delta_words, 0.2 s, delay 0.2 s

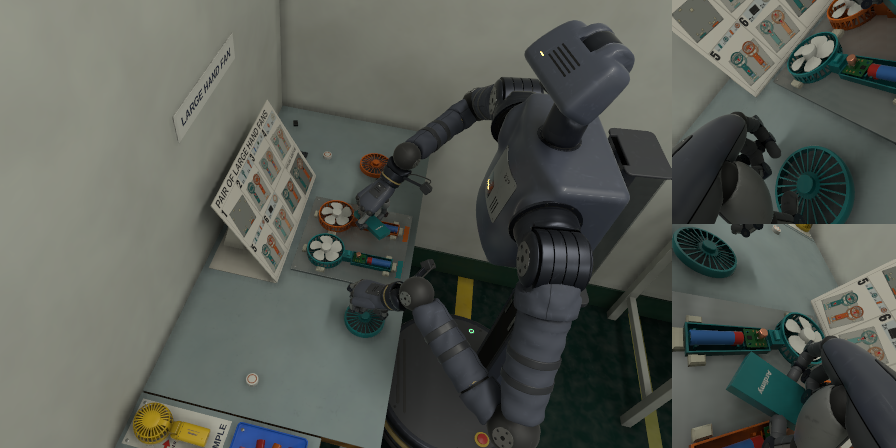R 163 1111 939, -2 100 -2, -79 -3 -61, 22, tips 17 21 107, 17 71 108, 6 45 63, -10 43 56, -22 41 51. L 139 1107 665, -3 100 2, 82 4 -57, 23, tips 17 -20 107, 16 -74 108, 7 -44 74, -10 -40 66, -22 -39 60. Base. Camera 1169, 4 76 64, 100 -6 0

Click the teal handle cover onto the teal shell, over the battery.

R up 2 near 46 ccw 18 close 15t501515495i503486495m500500500r500500500l501499501 L right 0 close 1t500500500i500500500m500500499r500500500l501500499
